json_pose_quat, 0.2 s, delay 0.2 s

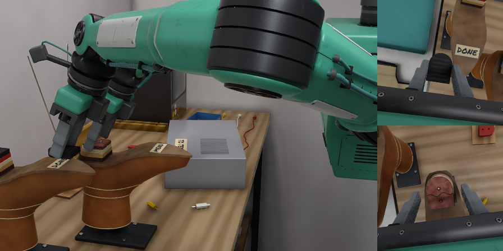R 632 129 1039, 43 -2 -90, -3 -100 0, 71. L 608 331 1097, 41 -1 -91, -2 -100 0, 40. Base. Camera 223 1058 1391, 20 -93 -31, -98 -21 0
{"right": {"position": [0.632, 0.129, 1.039], "rotation": [0.005, 0.975, -0.014, 0.222], "gripper": 0.071}, "left": {"position": [0.608, 0.331, 1.097], "rotation": [0.004, 0.977, -0.010, 0.211], "gripper": 0.040}, "base": [0.000, 0.000, 0.000]}

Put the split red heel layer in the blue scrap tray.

{"right": {"gripper": 0.064}, "left": {"position": [0.607, 0.331, 1.096], "gripper": 0.030}}
